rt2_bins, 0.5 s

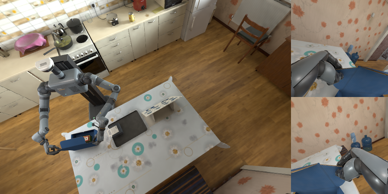R 669 -166 189, 21 81 -55, 96 -27 -2, 0, tips 16 39 123, 24 53 124, 6 55 125, -13 42 57. L 671 170 191, 20 -81 -56, -97 -24 0, 0, tips 16 -40 123, 24 -54 124, 6 -56 124, -13 -40 62. Base. Camera 936 695 1403, -45 4 -89, 22 97 -7

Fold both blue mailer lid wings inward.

0 110 135 128 127 128 66 255 128 128 128 128 128 128 128 128 128 128 128 128 109 121 127 128 128 191 254 128 128 128 128 128 128 128 128 128 128 127 125 128 128 128
